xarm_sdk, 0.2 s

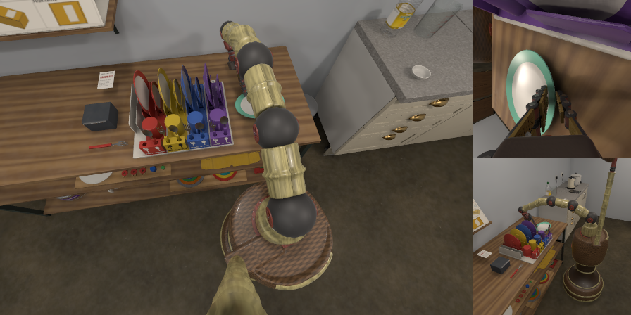R 673 -200 30, -55 -6 -83, 83 10 -56, 18. Base. Camera 34 163 838, 36 -18 -92, -44 -90 0
arm.set_servo_cartesian([673.3, -200.4, 29.6, -146.2, -0.4, 96.4])
arm.set_gripper_position(118)
base.move(0.0, 0.0, 0.0)

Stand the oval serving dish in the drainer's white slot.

arm.set_servo_cartesian([673.4, -200.3, 31.4, -146.2, -0.4, 96.4])
arm.set_gripper_position(2)
